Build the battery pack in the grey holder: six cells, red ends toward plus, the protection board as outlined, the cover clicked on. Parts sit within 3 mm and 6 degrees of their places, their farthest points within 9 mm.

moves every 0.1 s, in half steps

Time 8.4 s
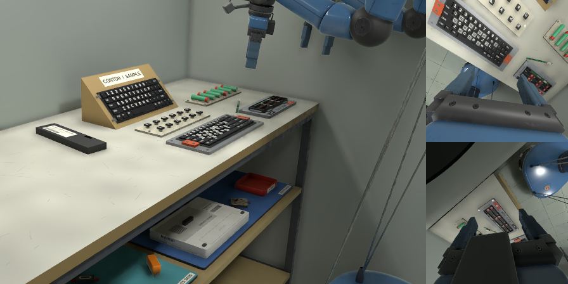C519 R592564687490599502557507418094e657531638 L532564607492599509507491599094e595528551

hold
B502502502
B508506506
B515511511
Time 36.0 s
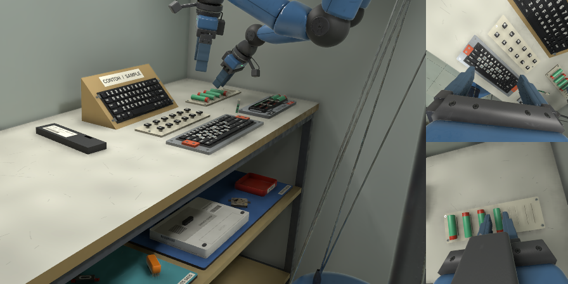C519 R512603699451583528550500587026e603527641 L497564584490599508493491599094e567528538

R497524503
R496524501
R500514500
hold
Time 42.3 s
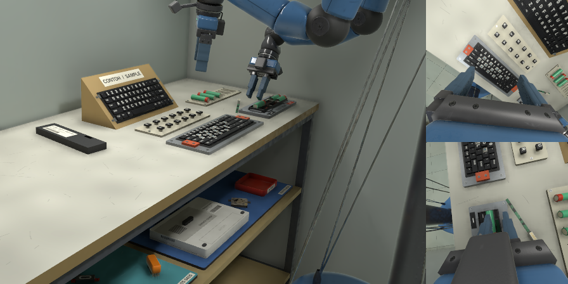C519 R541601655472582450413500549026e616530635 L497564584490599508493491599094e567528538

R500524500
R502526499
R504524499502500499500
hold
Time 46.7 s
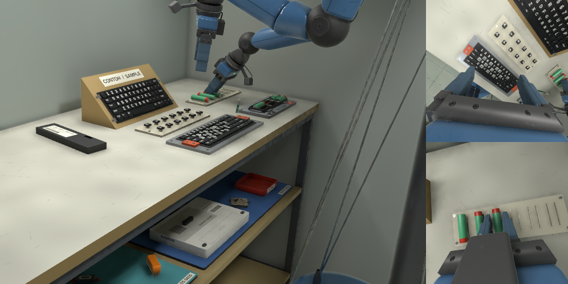C519 R506607691449581528548500588026e599525640 L497564584490599508493491599094e567528538

R500498500
hold
hold
hold
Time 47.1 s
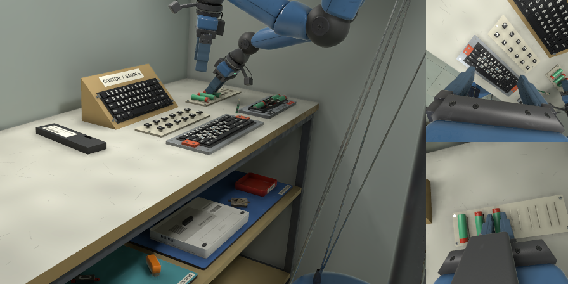C519 R506607691449581528548500588017e599526640 L497564584490599508493491599094e567528538

hold
R500498500500502500500
R502492499500506500494
R502486499500510500500
R509480496497518499500
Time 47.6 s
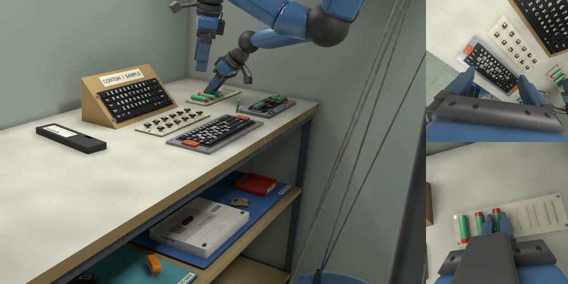C519 R506606691450581530552500585017e600526639 L497564584490599508493491599094e567528538

R518472495497526499500
R525470493497532499500
R532472490497536499500
R540476487498538501500
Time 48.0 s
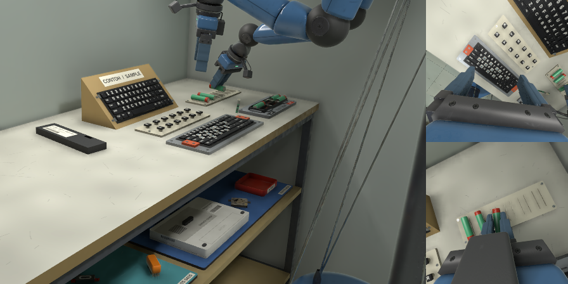C519 R511600690459583539570501571017e605528635 L497564584490599508493491599094e567528538

R544480486498538501500
R547484482497536499500
R549486482497536499500
R552488480497536499500
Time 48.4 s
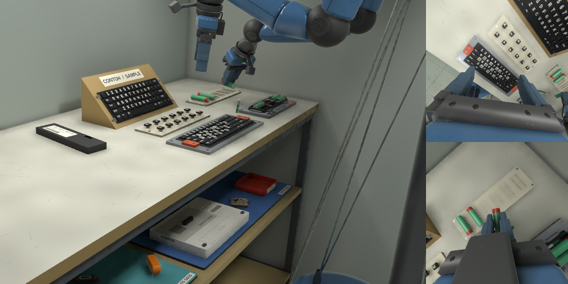C519 R521596686472583547587502549017e611530631 L497564584490599508493491599094e567528538

R552490480497536499500
R552492480497536499500
R554494479497538499500
R554496479497538499500
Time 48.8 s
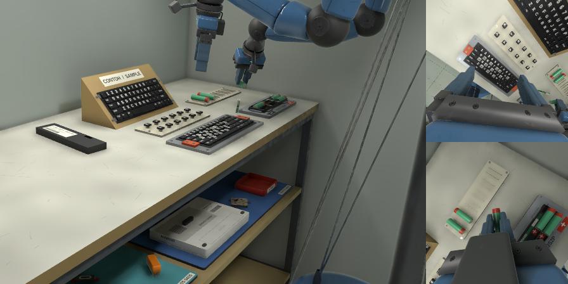C519 R533594681486585551597503523017e617531628 L497564584490599508493491599094e567528538

R554500479497536499500
R552502480497536499500
R550502481497536499500
R548504480497536499500
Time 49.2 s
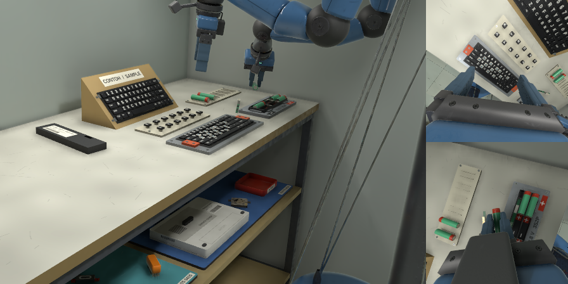C519 R545595677501586552600502495017e621531627 L497564584490599508493491599094e567528538

R544508481497536499500
R540510483497536499500
R535512485497536497500
R528514489497534499500
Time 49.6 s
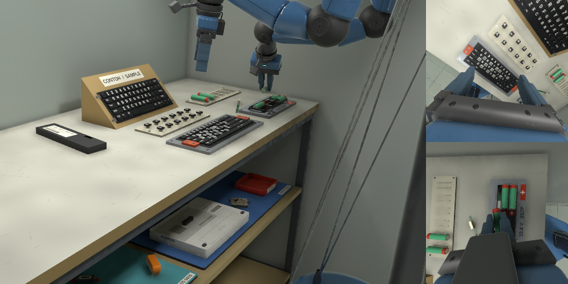C519 R554597673515586548595501468017e621531626 L497564584490599508493491599094e567528538

R519516493497530499500
R509516496497522499500
R504514499498514501500
R504514499
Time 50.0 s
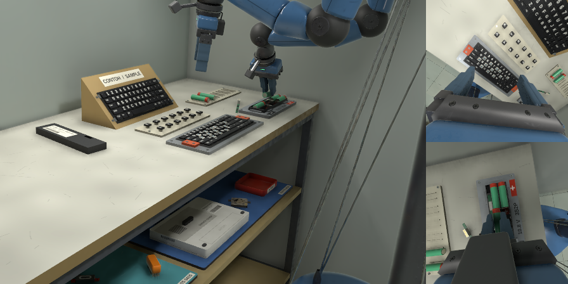C519 R556600672524587543588500452017e618531627 L497564584490599508493491599094e567528538

R499514498
R499508498
R500502500
hold
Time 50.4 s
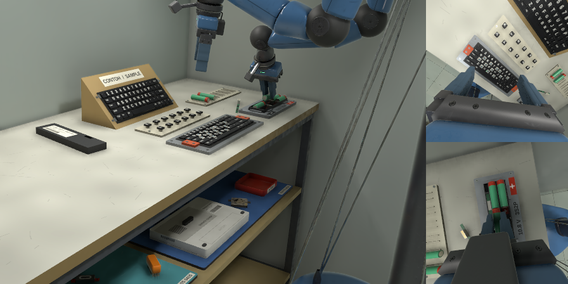C519 R556602672524587543587500451017e617531627 L497564584490599508493491599094e567528538

hold
hold
R500502500
R498504501
R498504501
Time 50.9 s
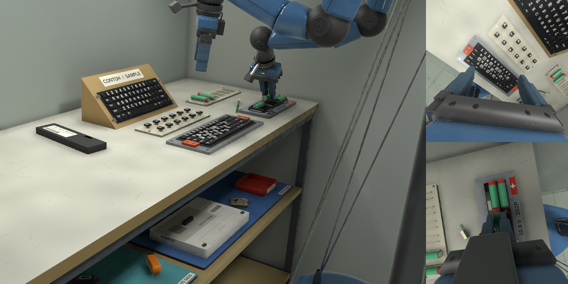C519 R556603672524587543587500452017e617531627 L497564584490599508493491599094e567528538

R500506500502500499500
R502508499503500497500
R501506502507498495500
R500504500511500494500
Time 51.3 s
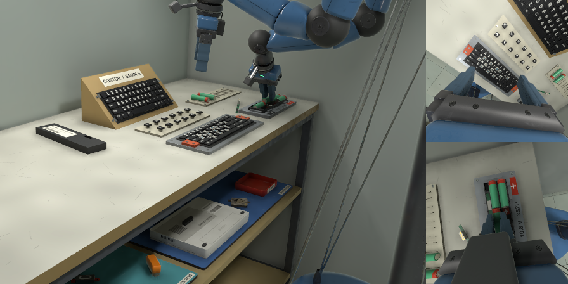C519 R556605672526585546588500452017e616531628 L497564584490599508493491599094e567528538

R499504498514500492510
R499502498509500495509
hold
hold
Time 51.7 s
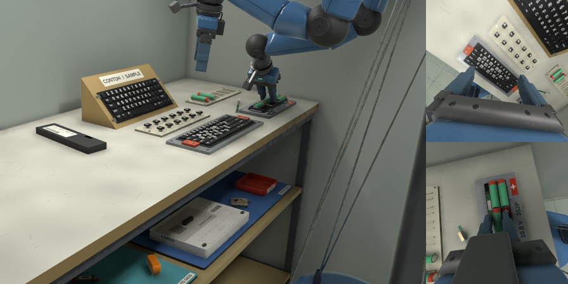C519 R556605672528581551588499452027e613530628 L497564584490599508493491599094e567528538

hold
hold
R502496499
R500484500
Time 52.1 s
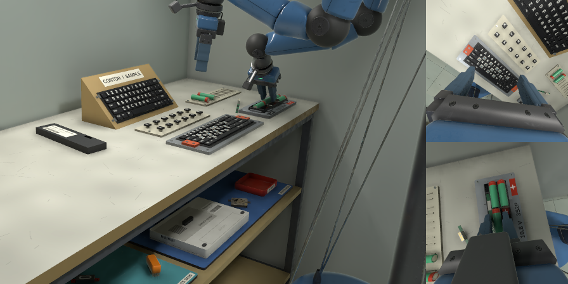C519 R556604672528581550588499452026e614530628 L497564584490599508493491599094e567528538

R498474501
R493476505
R488484509
R481494512
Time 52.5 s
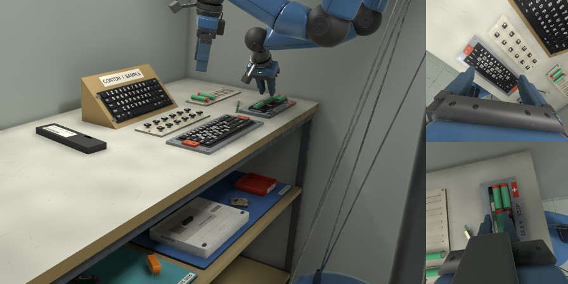C519 R554600673528582550588499452026e613530628 L497564584490599508493491599094e567528538

R480504510
R488514507
R494520502
R500526500
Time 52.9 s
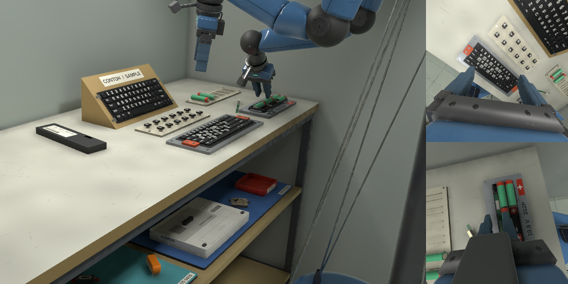C519 R552603675529581551588499452026e609529629 L497564584490599508493491599094e567528538

R500526500
R502524499
R504524499499500503500
hold
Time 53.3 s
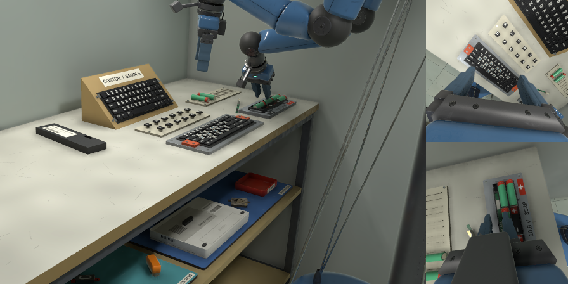C519 R551603675529580552588500452026e607529629 L497564584490599508493491599094e567528538

hold
R502518499497496503500
R500512500497490503500
R493504503499480503500
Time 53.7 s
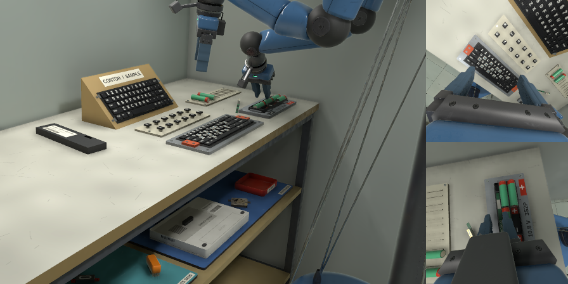C519 R551603674527581553590498457026e609529629 L497564584490599508493491599094e567528538

R485494506500472504500
R473486508500466504500
R466480506501464502500
R459480505501462502500
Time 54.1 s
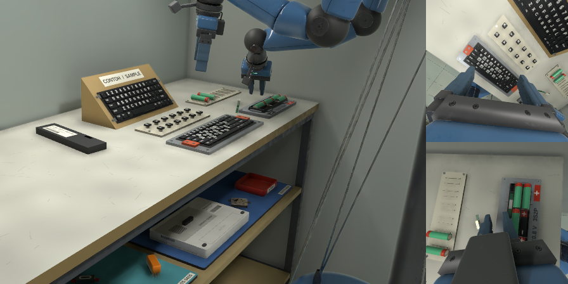C519 R545600676511581557598500481026e613530628 L497564584490599508493491599094e567528538

R457484506500462500500
R453488507500464500500
R450490508501464502500
R448492509501464502500
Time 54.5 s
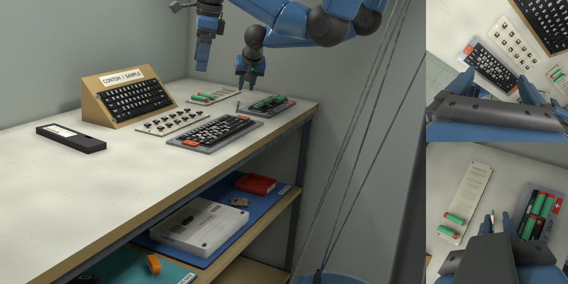C519 R534598678495581558600500509026e613530628 L497564584490599508493491599094e567528538

R447492507500464500500
R447494507500462500500
R447494507500462500500
R447496507500464500500
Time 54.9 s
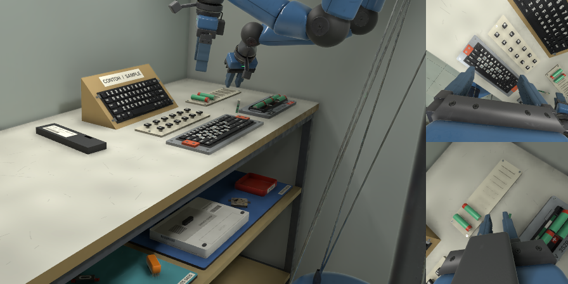C519 R522596679479581555593500536026e611530629 L497564584490599508493491599094e567528538

R447498507501464502500
R449500507501464502500
R451500506500464500500
R455502504500462500500
